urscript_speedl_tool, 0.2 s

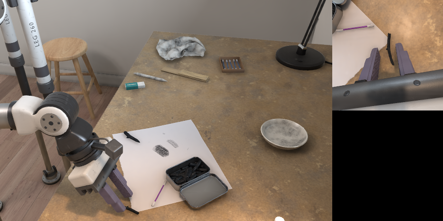R -95 565 468, 47 87 -15, -29 -1 -96, 29. Camera 592, 0 59 81, 100 1 0

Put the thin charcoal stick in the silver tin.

speedl(in_tool([-0.022, 0.001, 0.033, 0.00, 0.00, 0.00]), a=5)
rq_move(225)
